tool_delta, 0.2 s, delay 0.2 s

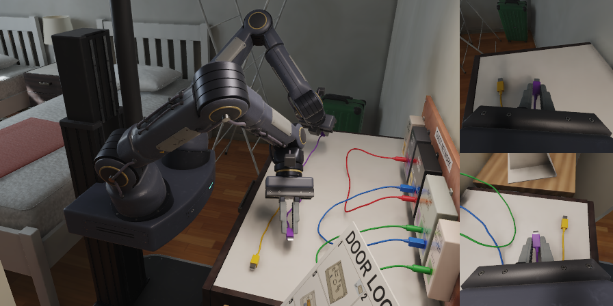R 138 558 726, -3 74 -67, -100 -1 4, 14. L 333 544 1266, 41 67 62, 83 0 -56, 14. Base. Camera 610, 0 44 90, 100 0 0

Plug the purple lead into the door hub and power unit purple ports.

R530462468524500474486 L514555443473500524486 B500500500
